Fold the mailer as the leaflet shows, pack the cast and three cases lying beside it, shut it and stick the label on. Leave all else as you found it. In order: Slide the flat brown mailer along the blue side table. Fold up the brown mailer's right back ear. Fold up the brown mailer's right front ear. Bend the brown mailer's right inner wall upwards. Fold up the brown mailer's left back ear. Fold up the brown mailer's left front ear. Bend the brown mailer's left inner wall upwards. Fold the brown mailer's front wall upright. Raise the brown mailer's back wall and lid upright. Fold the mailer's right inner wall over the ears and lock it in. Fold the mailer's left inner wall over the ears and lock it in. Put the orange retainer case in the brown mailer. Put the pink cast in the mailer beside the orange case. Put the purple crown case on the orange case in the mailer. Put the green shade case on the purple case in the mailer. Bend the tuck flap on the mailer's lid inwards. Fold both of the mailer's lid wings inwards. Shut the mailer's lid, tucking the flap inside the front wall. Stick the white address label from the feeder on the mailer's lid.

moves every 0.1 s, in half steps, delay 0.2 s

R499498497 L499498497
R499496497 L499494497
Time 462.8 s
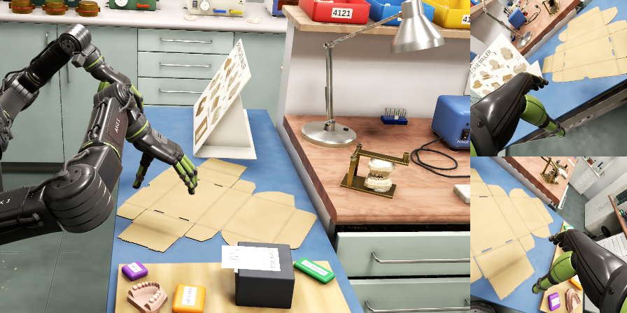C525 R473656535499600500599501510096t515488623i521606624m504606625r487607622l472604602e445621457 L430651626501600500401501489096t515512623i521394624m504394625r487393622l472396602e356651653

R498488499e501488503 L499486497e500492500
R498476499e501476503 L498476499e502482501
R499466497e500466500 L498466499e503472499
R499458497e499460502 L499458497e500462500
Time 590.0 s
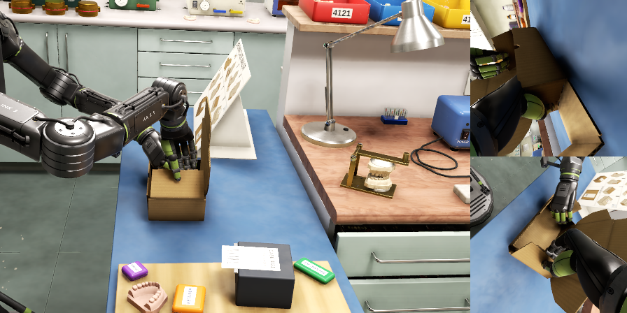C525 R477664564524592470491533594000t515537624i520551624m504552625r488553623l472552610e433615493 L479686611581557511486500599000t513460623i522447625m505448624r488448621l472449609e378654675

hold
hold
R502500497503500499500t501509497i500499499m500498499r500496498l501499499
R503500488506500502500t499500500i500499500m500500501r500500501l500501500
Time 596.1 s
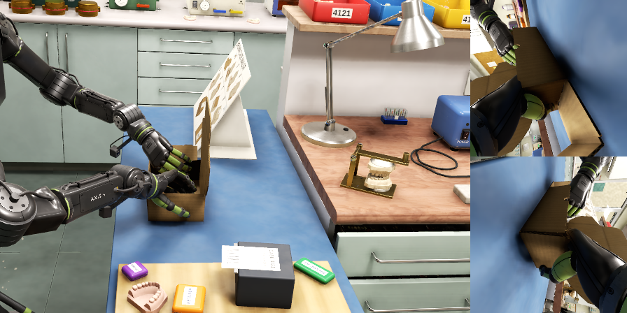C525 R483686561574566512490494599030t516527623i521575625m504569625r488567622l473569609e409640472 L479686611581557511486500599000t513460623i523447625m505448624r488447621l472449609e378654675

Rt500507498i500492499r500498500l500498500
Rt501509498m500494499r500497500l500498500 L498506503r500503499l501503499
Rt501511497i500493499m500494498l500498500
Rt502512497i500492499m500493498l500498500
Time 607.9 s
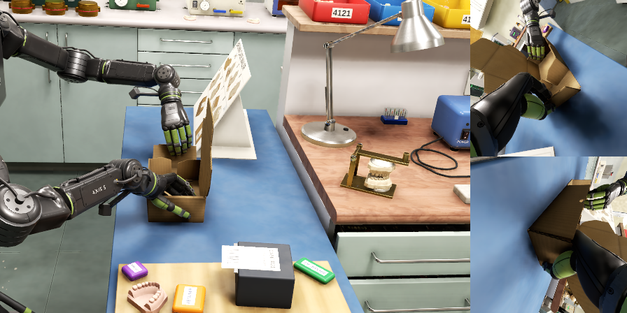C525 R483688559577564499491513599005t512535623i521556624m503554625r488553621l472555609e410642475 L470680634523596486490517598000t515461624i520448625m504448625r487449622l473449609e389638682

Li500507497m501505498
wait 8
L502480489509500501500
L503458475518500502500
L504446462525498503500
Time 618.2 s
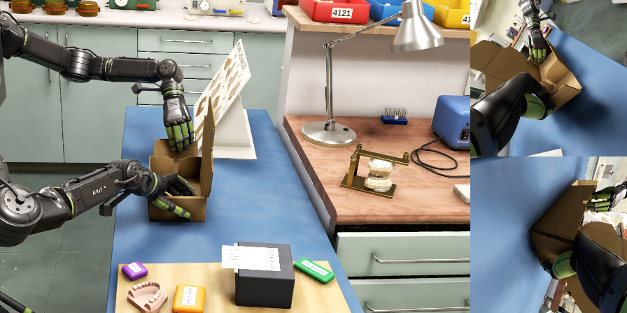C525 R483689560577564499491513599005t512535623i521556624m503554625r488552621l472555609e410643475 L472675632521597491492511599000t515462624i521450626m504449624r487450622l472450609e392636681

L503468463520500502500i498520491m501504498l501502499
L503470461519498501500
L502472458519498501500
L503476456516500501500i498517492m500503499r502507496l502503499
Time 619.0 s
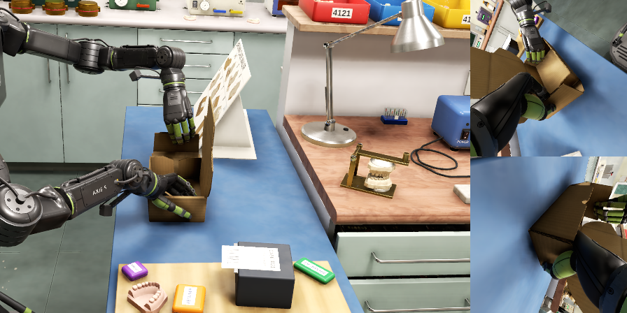C525 R483689560577564498491513599005t512535623i521556624m503554625r488553621l472555609e410643475 L473665619519597518492484598000t515463624i521451625m505450624r488450622l472449610e405627673

L504496452514498500500
L504498452514498500500
L503500453513500499500
L502500470507500500500
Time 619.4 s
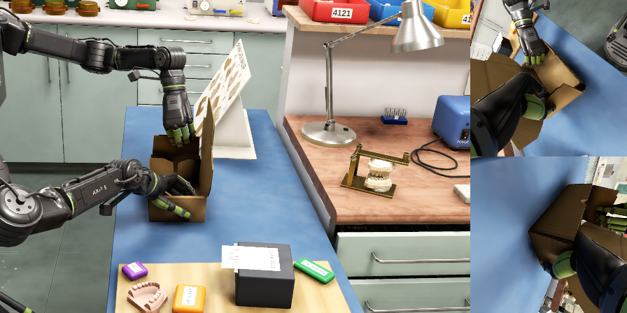C525 R483689560577564498491514599005t512535623i521556624m503554625r488553621l472555609e410643475 L474663610518594529492472596000t515463624i521451625m505450624r488450622l473449610e412625665

hold
hold
hold
hold
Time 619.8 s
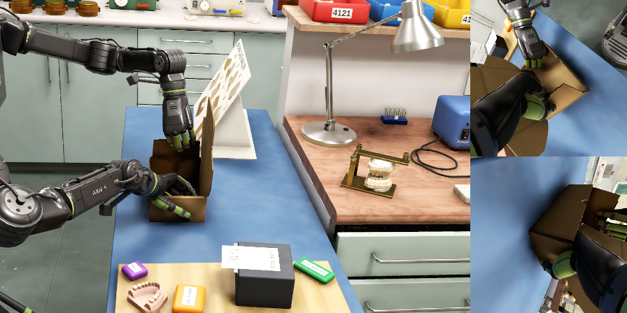C525 R483689560577564498491514599005t512535623i521556624m503554625r488553621l472555609e410643475 L474663606517592535492466594000t515463624i521451625m505450624r488450622l472449610e414624662

L498498503496498499500t502481493i499509496m500501499r500504498l501502499
L497498512492498497500t500499500i500499500m500501500r500501500l500501500
L496496517489496498500t500502500i500498500m500498500r500498500l500498500
L495492518488496499500t500504500i500496500m500496500r500495500l500497500
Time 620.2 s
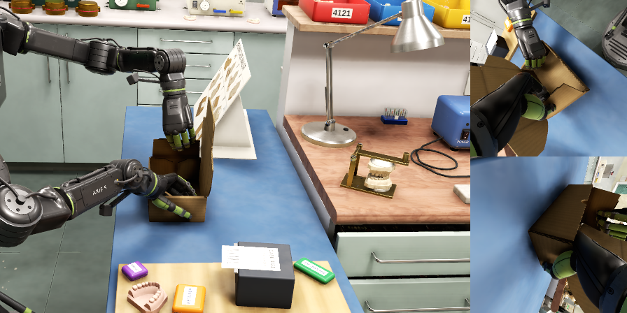C525 R483689560577564498491513599005t512535623i521556624m503554625r488553621l472555609e410643475 L474662607518593533492468595000t515464625i522450625m504449625r487450622l472449610e413624663

L495478514478498497500t500508499i500486500m500489500r500489500l500484500
L497464512468500493500t501521499i499479501m500479501r500474501l502471498
L499466523464500492500t500524498i499478500r501479500l501474498
L500478539463500494500t500515500i500483500m500485501r501487499l501487499
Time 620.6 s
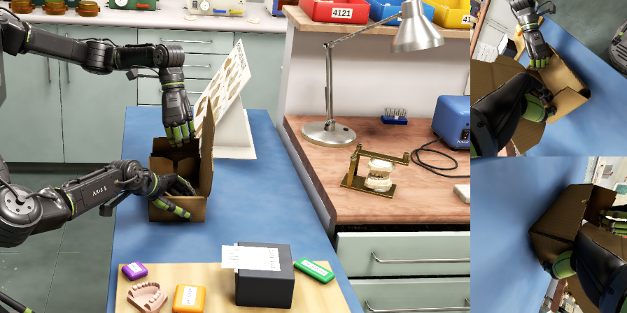C525 R483689560577564499490513599005t512535623i521556624m503554625r488553621l472555609e410643475 L473658609520596518490484598021t515474624i521438626m504438625r487437623l472433610e408626670

L500492553461498493500t500503500m500490500r500493499l499496500
L500500563462498491500t500497501e443524548
L499506565462500491500
L500508563462500491500
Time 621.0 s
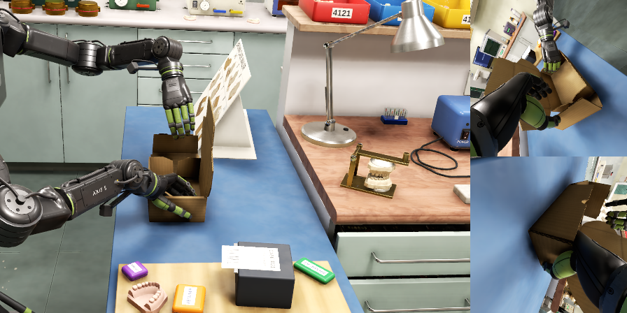C525 R483689560577564499491513599005t512535623i521556624m503554625r488553621l472555609e410643475 L473656619526596491489512599051t515488624i521421626m504422625r488421622l473418609e397631679

L501516554466498493500
L501524544468498493500
L502538533471498492500
L501550523474498492500
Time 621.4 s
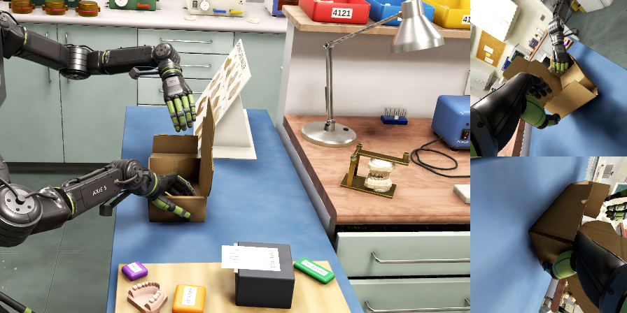C525 R483689560577564499491513599005t512535623i521556624m503554625r488553621l472555609e410643475 L474660631533588464490541591050t515486625i521421626m504421625r488420622l473418609e388638683

L503554514477496491500
L502554511480496491500
L503546499483498493500
L502536489488498497500
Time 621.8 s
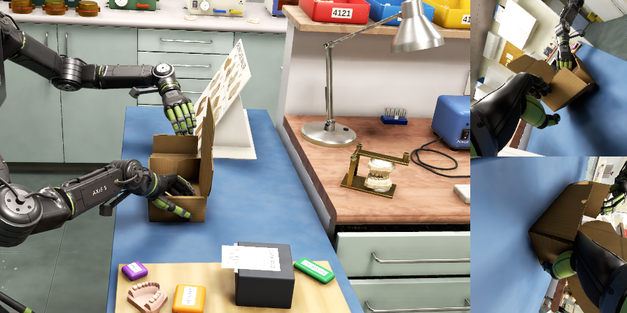C525 R483689560577564499491513599005t512535623i521556624m503554625r488553621l472555609e410643475 L474671634539578451491556582050t515486625i521421626m504421625r488420622l473418609e383647680

L503524475489498498500
L501518467489498498500
L502508458491498496500i500499500
Rt506517494 L502502451490496493500e494518484
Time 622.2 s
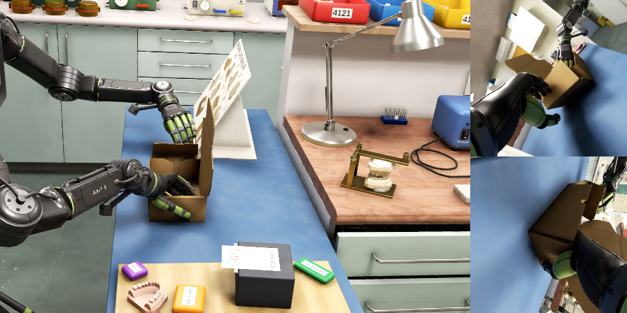C525 R483689560577564498491514599005t512535623i521556624m503554625r488553621l472555609e410643475 L475676629541572445492563577050t515486625i521421626m504421625r488420622l473418609e383652675

L503496446495492489500
L503492446499488487500
L502486448502488487500
L501486450504486483500
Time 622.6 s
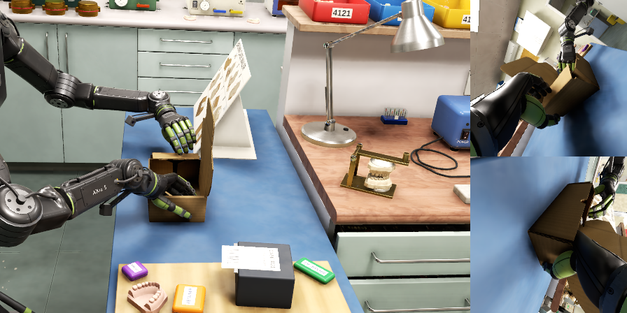C525 R483689560577564498491514599005t512535623i521556624m503554625r488553621l472555609e410643475 L476675619549568445492567574050t515486625i521420625m504421625r488420622l473418609e380656672

L504490452509486484500
L505498457515488486500
L504510466525490488500
L503520478532492488500t500498500
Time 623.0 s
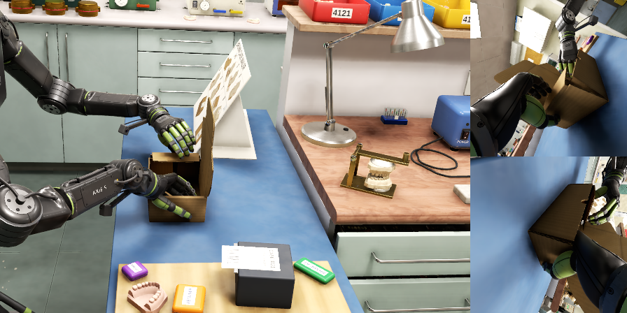C525 R483689560577564498491513599005t512535623i521556624m503554625r488553621l472555609e410643475 L477673610561565454492562578052t515487625i521420626m504421625r488420622l473418609e377659670

L503526485536494490500i500501500
L502530487533494494500e512480518
L501520491522496496500t502497500
Lt502496499
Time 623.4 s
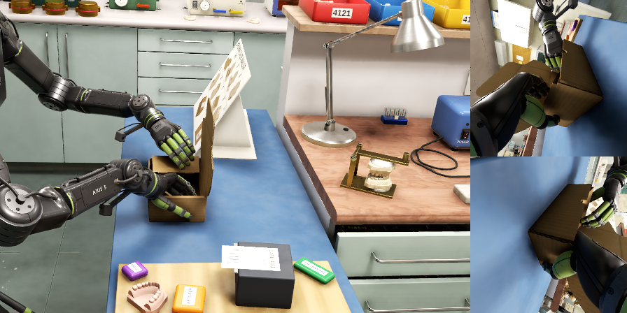C525 R483689560577564498491514599005t512535623i521556624m503554625r488553621l472555609e410643475 L478679607568569477490540591052t513488625i521420626m504421625r488420622l473418609e378656673

Lt503496499
Lt503495500
Lt504495500
Lt503498500m500505500r500505500l500505500
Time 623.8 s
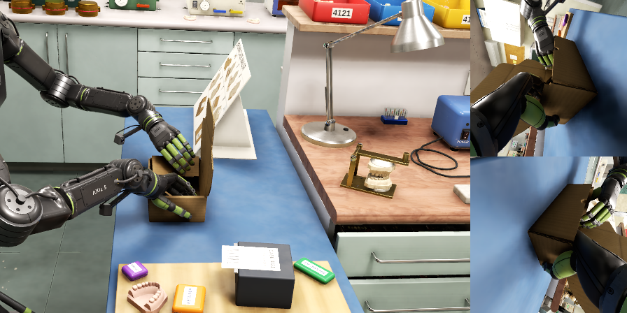C525 R483689560577564498491514599005t512535623i521556624m503554625r488553621l472555609e410643475 L478680607569569478490539592051t513487624i521421626m504421625r488420622l473418609e378655674

L499504497504500501500t502499500
L499506497510500500500m500505500r500505500
L501506498513500499500m500505500r500506500l500505500
L500506500513500499500m500505500r500506500
L502504501513498499500m500505500r500506500l500505500
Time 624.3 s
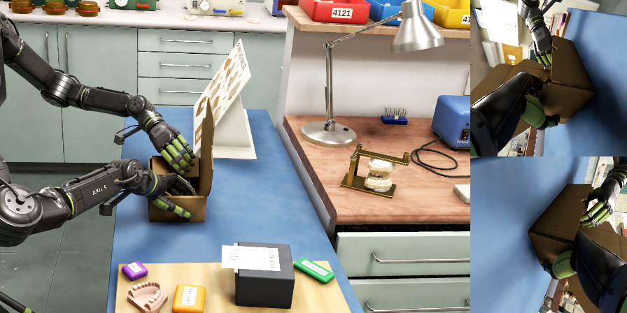C525 R483689560577564498491514599005t512535623i521556624m503554625r488553621l472555609e410643475 L478680607569570481490534593049t514488624i521421626m504426625r488426622l473423609e379655674

L501504503514498497500m500505500r500506500l500505500
L499504502514500497500t500494500i500502500m500501500r500500499l500502500
L499504502514500497500t500488499i500506499m500501499r500498500
L501504503514498497500t500492500i500504500l500499500
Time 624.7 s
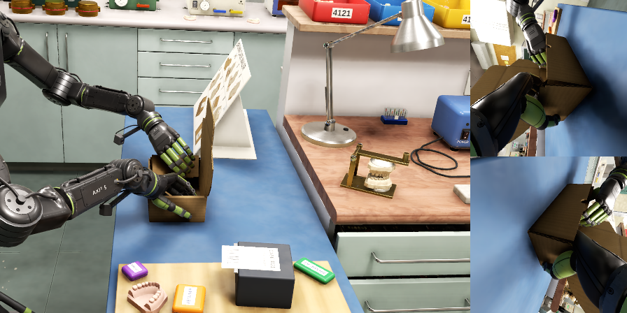C525 R483689560577564498491514599005t512535623i521556624m503554625r488553621l472555609e410643475 L478682608570570490490524597045t515486624i521421626m504431626r488433622l473430609e380654675

L501504503512498496500t500492500i500506500m500504499r500501500l500501500
L499502502512500496500t501493499i500507499m500506499l500502500
L499504502512500496500t501492499i500508499m500506499r500503500l500503500
L499504502512500496500t501491499i500508499m500506499r500504500l500504500
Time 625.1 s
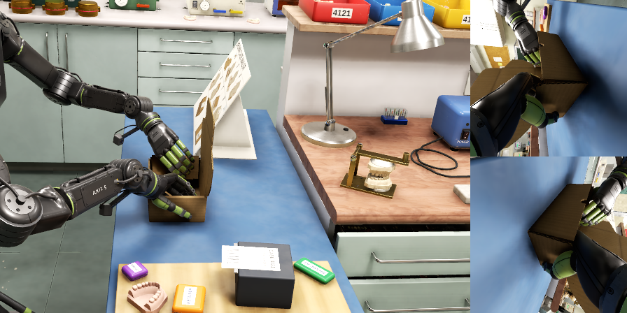C525 R483689560577564498491514599005t512535623i521556624m503554625r488553621l472555609e410643475 L478682609572569497490515598035t515479624i521425625m504433625r488432622l473430609e380654675

L499506502511500495500t501491498i500507499m500506499
L499508502511500495500t501490498i499507499m500506499r500503500l500503500
L498508503511498495500t501490498i499506499m500506499r500503500l500503500
L498508503509498497500i500506499
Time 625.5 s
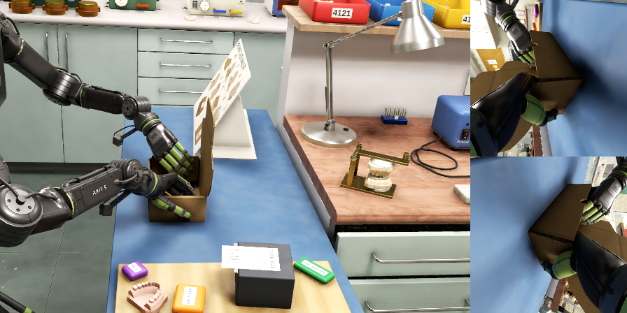C525 R483689560577564498491514599005t512535623i521556624m503554625r488553621l472555609e410643475 L478684610574567503490507599024t515473623i521431625m504437625r488436622l473434609e380654674

L498508503508500496500t502490498i500507499m500507498
Lt503489497
L501508503503500499500t503486496i500509498m501509497r500502500l500503500
Lt504486496i500510498m501509497r500503500
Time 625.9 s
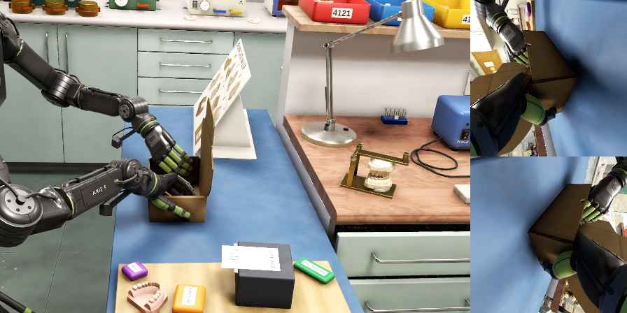C525 R483689560577564498491514599005t512535623i521556624m503554625r488553621l472555609e410643475 L478684611577564506490502599020t514471623i521433625m504438625r488438622l473436609e379655674

hold
R499520494 L500504500m500509497
Lt505486497m500509497r500501500l500501500
Lt505483495i499509497m500510496r500501500
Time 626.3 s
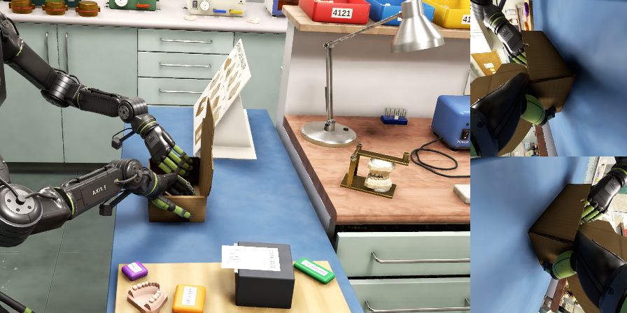C525 R483689560577564498491514599005t512535623i521556624m503554625r488553621l472555609e410643475 L478684611577564507490501599017t513469623i521435625m504440625r488441622l473439609e379655674

L499506502t506479494i499511497m501511496
L499510502t506477492i499513496m501512495r500502500l500502500
L499510502499500502500t506477492i500513496m501513495
L500512500t507476491i500513496m500514494r500502500l500503500
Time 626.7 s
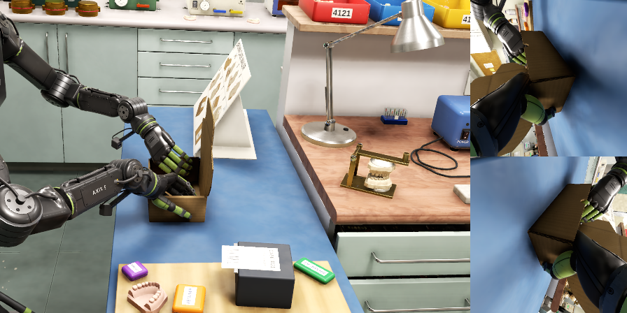C525 R483689560577564498491514599005t512535623i521556624m503554625r488553621l472555609e410643475 L478684611577564507490501599014t513468623i520436625m504440625r488442622l473440609e379655674

L500514500t508475491i500513496m500514494r500502500
L500516500499500502500
L499518502496500502500t509475490r500505498
L499518502
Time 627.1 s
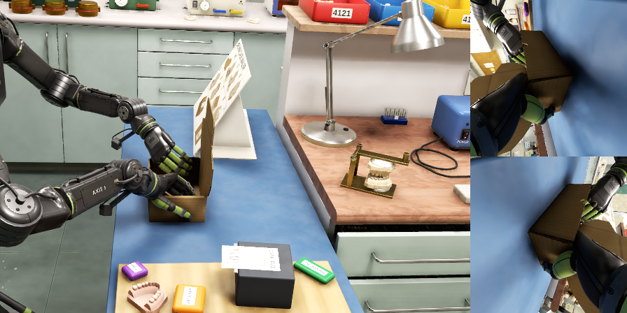C525 R483689560577564498491514599005t512535623i521556624m503554625r488553621l472555609e410643475 L478685611577564507490502599010t512467623i521440624m504442625r488444622l473443609e379655674

L499520502
hold
Lt511475490
hold
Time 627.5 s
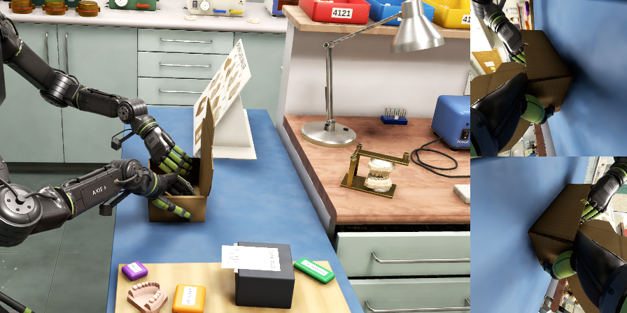C525 R483689560577564498491514599005t512535623i521556624m503554625r488553621l472555609e410643476 L478685611577564507489503599009t511466622i521441624m503443625r487444622l473443609e379655674

hold
L500526500500502500500
L500534500502502501500
L499540502503502502500t506475490m501509496
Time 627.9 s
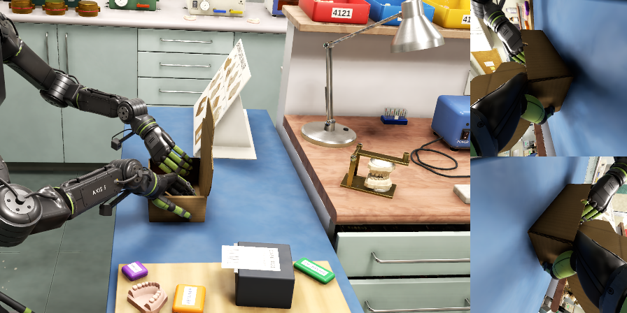C525 R483689560577564498491514599005t512535623i521556624m503554625r488553621l472555609e410643476 L478685611576564507489503599009t512466622i521441624m503443625r487444621l473443609e379655674

L499544502
L499546502502504501500
L497546501503504499500
R498522496 L498546499506506499500
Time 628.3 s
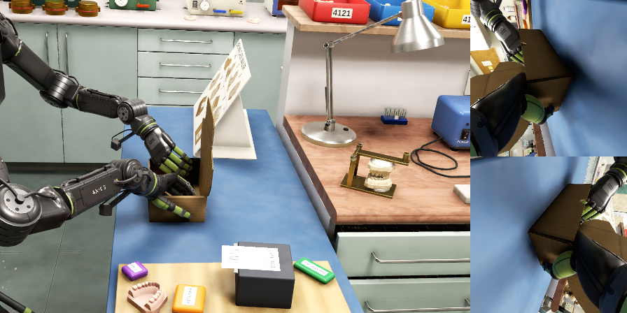C525 R483689560577564498491514599005t512535623i521556624m503554625r488553621l472555609e410643476 L478686612575565509487501599004t510465622i521446623m504446624r487446621l473443609e379656673

L498544499506506499500
R498522496500498500500 L498544499507506497500
L498542499507506497500
L498542499508506498500
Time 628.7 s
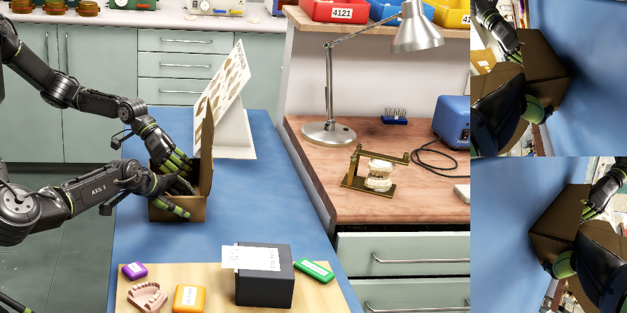C525 R483689560577564498491514599005t512535623i521556624m503554625r488553621l472555609e410643476 L478686612575565512487497599004t509465622i521446623m504446624r487446621l473443609e380656672

hold
L498540499507504497500
L498542499508504498500
L499542497508504498500
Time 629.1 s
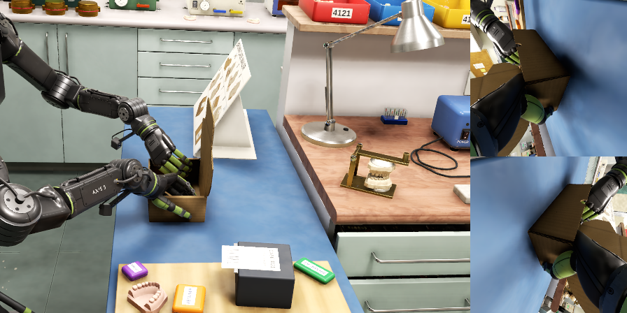C525 R483689560577564498491514599005t512535623i521556624m503554625r488553621l472555609e410643476 L478687612575565513488494599004t509465622i521446623m504446624r487447621l473443609e381655672

L498542499508504498500
L498544499508502498500
L498544499508502498500
hold
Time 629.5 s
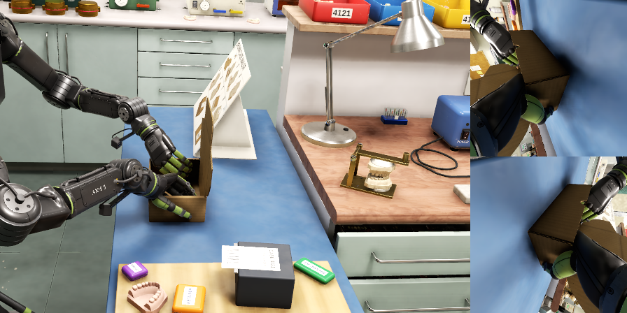C525 R483689560577564498491514599005t512535623i521556624m503554625r488553621l472555609e410643476 L478687612575565516489489599004t510465622i521445623m504446624r487447620l473443609e382655671

hold
R499518494t503510497i500498499m501497498r500499500 L498534499t504486496i500503499m500503499
R499514494t500501500i500499500m500499500r500499500 L498526499t500499500i500501500m500501500r500499500
R499510494t500498500i500502500m500502500r500502500l500502500 L498518499t500502500i500498500m500498500r500498500l500498500
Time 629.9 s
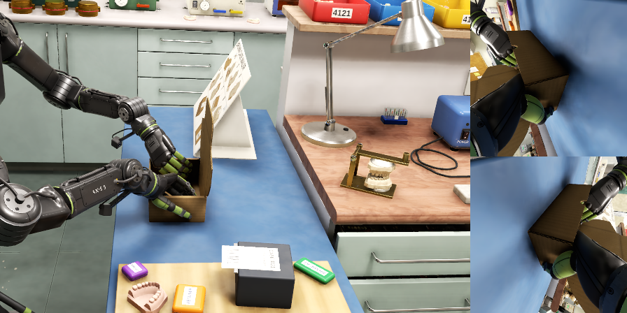C525 R483689560577564498491514599005t512535623i521556624m503554625r488553621l472555609e410643476 L478687612574565517489487599005t510466622i521445623m504447624r487447620l473443609e382655671

R499506494t500496500i500504500m500504500r500504500l500505500 L500510500t500503500i500496500m500496500r500495500l500495500
R499500494t501491500i500511501m500514500r500510500l500513500 L500500500t502508500i500489501m500490500r500486501l500486500
R499492494501498498500t503477500i500523501m500520499r500520500l499521501 L500488500501500496500t504516501i500483502m500481501r500480501l500486501
R495468494508502510500t504467499i500526501m500523500r500525501l500524501 L494464501494496505500t505513501m500485501l500489500
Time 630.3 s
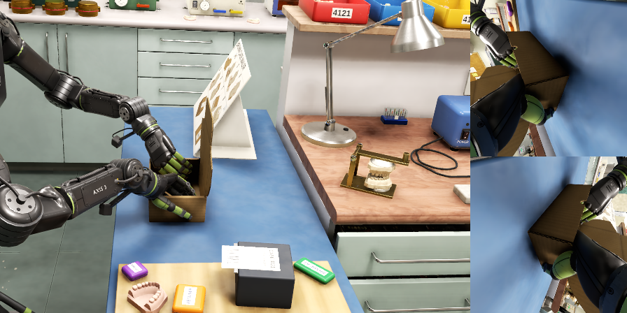C525 R483689560576565498491514599015t512530623i521561624m503560625r488558621l472560609e410643475 L478687611573566517490486599014t510470623i521440623m504442624r487442620l473437609e382655671

R487440494513506523500t502478500m500517500l500521500 L489438502485492519500t503507501i500491501m500489501r500490500l500491499
R482424495514508529500t501492500m501512500r500514500l501512499 L484426501482488526500t502501501
R481428496513510531500t500503501r500508499l501506499 L484428506482488526500l499496500
R482434490510514531500 L483436515481486524500m500499500
